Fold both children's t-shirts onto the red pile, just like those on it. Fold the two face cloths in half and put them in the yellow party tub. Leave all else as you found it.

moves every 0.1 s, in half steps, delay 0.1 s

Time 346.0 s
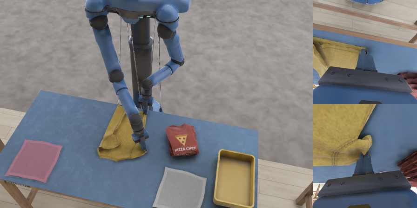C550 R486918506522591465589496545002e440846597 L486920580495595470598498479003e543863657

R476456506506522478500 L489478504498500492500
R471458509506522478500 L488478502498498492500
R461460508506524478500 L484480504500498491500
R455464509508524477500 L480482504500500491500
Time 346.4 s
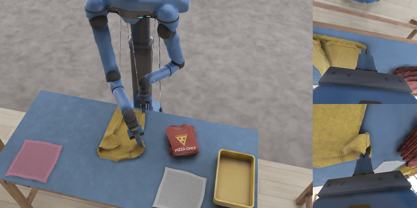C550 R481908508531588464593479529002e434852603 L484915581500595468598493480003e543864653

R448470510508524477500 L477486504498500492500
R445476512506522478500 L476490506499498494500
R443482513506522478500 L474492507501498493500
R440486512506524478500 L473492505500500491500
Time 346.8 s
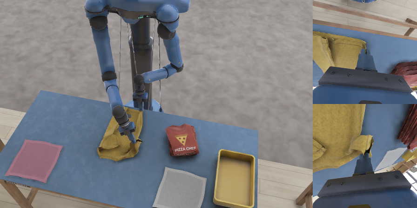C550 R470901510539584463592462510002e426857608 L479912582506594468597487481003e541866646

R440490512506524478500 L473496505498500492500
R440496512506524478500 L474498507499500494500
R442504511506524478500 L476502506501498493500
R447510511506522478500 L478506505500498491500
